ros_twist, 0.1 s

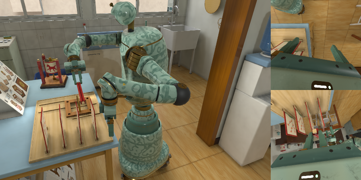R 410 200 258, -18 75 -64, -97 -23 1, 19. L 239 487 175, 1 -1 -100, 0 100 -1, 110. Base. Camera 227 1153 717, -13 -87 -48, -99 13 2

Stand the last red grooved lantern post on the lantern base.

right_twist: {linear: {x: 0.079, y: -0.222, z: 0.104}, angular: {x: -0.57, y: -0.01, z: -0.04}}
right_gripper: {position: 0.000}
left_twist: {linear: {x: 0.000, y: 0.000, z: 0.000}, angular: {x: 0.00, y: 0.00, z: 0.00}}
left_gripper: {position: 0.110}
cmd_vel: {linear: {x: 0.000, y: 0.000}, angular: {z: 0.00}}
